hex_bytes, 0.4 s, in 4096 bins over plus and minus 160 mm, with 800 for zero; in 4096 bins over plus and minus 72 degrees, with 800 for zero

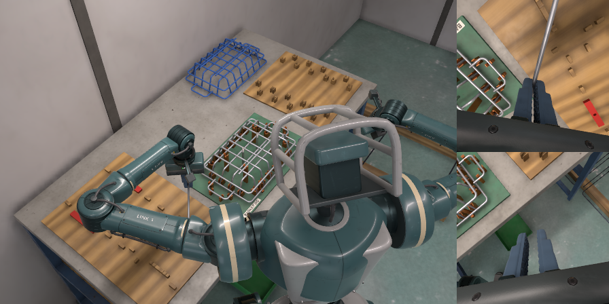R 402 1106 1006, -22 87 45, 90 0 43, 14. L -157 1130 825, 0 100 0, -100 0 -6, 5. Base. Camera 1290, -2 77 64, 100 3 0

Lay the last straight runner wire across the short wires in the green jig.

800800800800800800E084795347FD80280296EFFF800800800
